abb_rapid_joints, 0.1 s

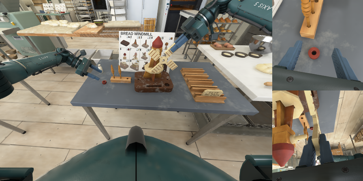R joints 109 42 -93 70 -46 84 120, 544 -171 282, -1 63 -78, -100 -1 1, 10. L joints 88 42 -102 50 -35 72 -99, 609 251 84, 9 -72 -68, -99 1 -14, 60. Torso joints 379. Base. Head 0 46. Camera 110 0 448, 69 0 -72, 0 -100 0
T_ROB_R: MoveAbsJ [108.6,42.4,-93.3,70.1,-45.9,83.9,120.4], vmax, fine, tool0;
T_ROB_R: g_MoveTo 9.6;
T_ROB_L: MoveAbsJ [87.9,41.6,-101.7,49.7,-34.8,71.6,-99.4], vmax, fine, tool0;
T_ROB_L: g_MoveTo 59.6;
Set_torso [379.5];
Set_base [0.0,0.0,0.0];
Set_head [0.0,46.0];

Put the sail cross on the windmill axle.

T_ROB_R: MoveAbsJ [106.7,41.1,-91.5,67.5,-43.2,82.4,119.1], vmax, fine, tool0;
T_ROB_R: g_MoveTo 0.0;
T_ROB_L: MoveAbsJ [85.7,34.7,-101.9,33.7,-34.0,81.2,-101.4], vmax, fine, tool0;
Set_base [0.1,-0.2,0.0];
Set_head [-0.1,45.9];
